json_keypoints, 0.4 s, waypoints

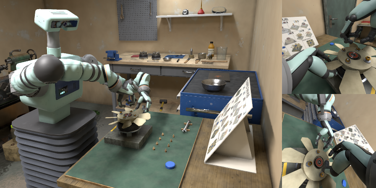R 432 0 173, 1 0 -100, 74 68 1, 9, tips 14 24 90, 14 55 91, 6 36 62. L 463 74 120, -25 -59 -76, -92 40 0, 19, tips 13 -18 105, 13 -61 106, 5 -36 63. Base. Camera 885 -912 583, -37 87 -32, 93 37 -4
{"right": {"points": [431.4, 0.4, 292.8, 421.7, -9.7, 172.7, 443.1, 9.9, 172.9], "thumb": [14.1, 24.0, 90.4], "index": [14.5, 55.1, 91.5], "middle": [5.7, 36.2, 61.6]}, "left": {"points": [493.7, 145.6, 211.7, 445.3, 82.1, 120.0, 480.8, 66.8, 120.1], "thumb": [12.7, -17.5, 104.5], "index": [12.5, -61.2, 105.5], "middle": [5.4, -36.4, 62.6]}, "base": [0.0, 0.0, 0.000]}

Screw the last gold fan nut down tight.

{"right": {"points": [415.9, 1.0, 296.6, 410.9, -12.5, 176.6, 421.9, 14.9, 176.6], "thumb": [14.2, 24.1, 90.4], "index": [14.3, 55.1, 91.9], "middle": [5.7, 36.3, 61.4]}, "left": {"points": [493.8, 145.6, 211.9, 452.2, 79.3, 120.2, 474.0, 69.8, 120.2], "thumb": [12.2, -19.6, 105.1], "index": [12.9, -57.0, 105.0], "middle": [5.4, -36.4, 62.7]}}
